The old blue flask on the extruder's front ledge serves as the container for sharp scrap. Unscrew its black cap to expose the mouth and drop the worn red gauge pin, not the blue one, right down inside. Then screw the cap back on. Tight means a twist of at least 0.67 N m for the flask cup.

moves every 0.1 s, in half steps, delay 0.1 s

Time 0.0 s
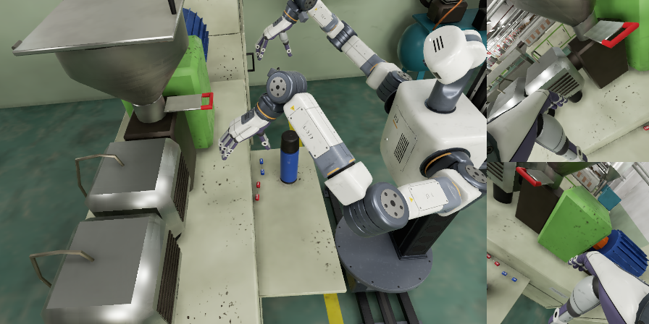C548 R517649520500600500400500496096t515488623i521606624m504606625r487607622l472604602e590655559 L489648395500600500600500504096t515512623i521394624m504394625r487393622l472396602e556638334

hold
Lt507496501i500497499m500499500
Lt537473501i501491496m500491499r500496499
Lt558443487i503475486m500478495r498487495l497496497
Lt550418467i505470479m500461483r496472485l494491493
Lt510413453i505473478m500465479r496470480l490484486
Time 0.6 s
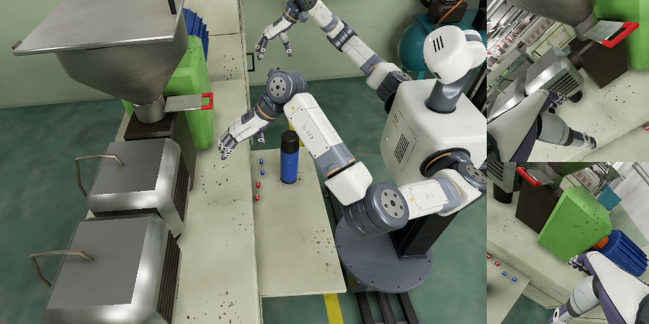C548 R517649520500600500400500496096t515488623i521606624m504606625r487607622l472604602e590655559 L489648395500600500600500504082t565474619i523378617m504377623r486384619l471395602e556638334

Lt485439464i503484485r497479484l491484485
Li501494494m500491491l494492492
Lt488490496i501497497m501499499
Lt496503506i501509508m500523517r500512510l499501501
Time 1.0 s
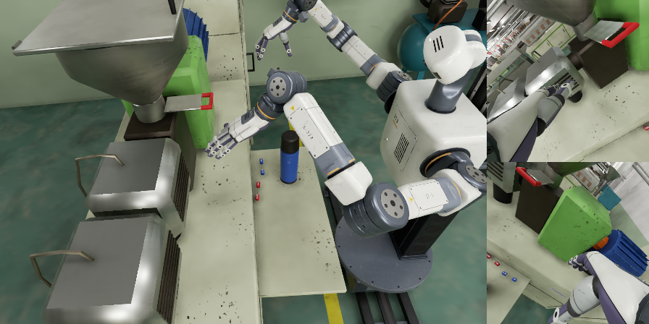C548 R517649520500600500400500496096t515488623i521606624m504606625r487607622l472604602e590655559 L489648395500600500600500504032t562400576i527359600m504347603r483358600l462381590e556638334

Lt491511513i502515513m501581519r503561521l503526513
Lt483517515i502527518m501607480r507599492l512566505
Lt474516511m501581443r507586449l516577471
Lt479509505m501532445r505542439l510550452
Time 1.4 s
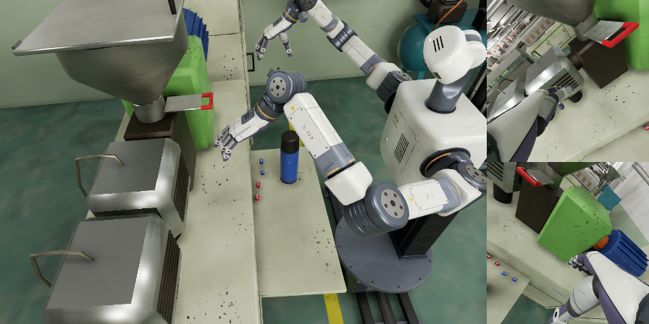C548 R517649520500600500400500496096t515488623i521606624m504606625r487607622l472604602e590655559 L489648395500600500600500504000t551415593i529380617m505447607r487442610l471431604e556638334

Li500506503l507515463
Lt494506496m500499492
Lt500509498l501499495
L501506504t500506500l501500498
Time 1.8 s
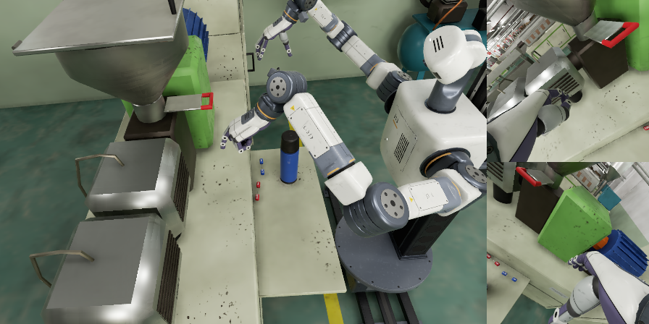C548 R517649520500600500400500496096t515488623i521606624m504606625r487607622l472604602e590655559 L489648395500600500600500504000t534418594i529390621m506460565r490463559l478463559e556638334

L506518510502502500500t499503500l500500498
L512540521506506501500l500500498
L517562535508510502500
L522580546509514504500
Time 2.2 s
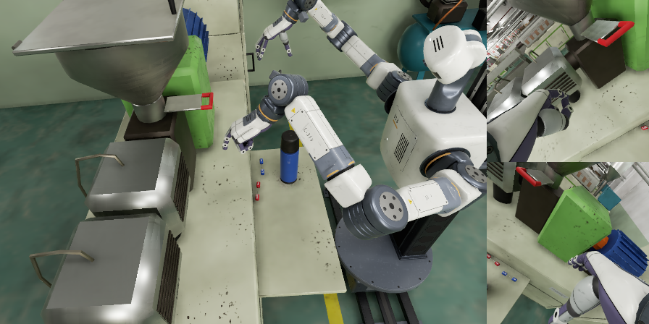C548 R517649520500600500400500496096t515488623i521606624m504606625r487607622l472604602e590655559 L491653398499600503600501501000t533422594i529390621m505460564r490463559l478463555e555643332

L525592551511514505500
L529598554511516505500e494556482
L528598556512516503500e495554486
L528598556512516503500e494556492
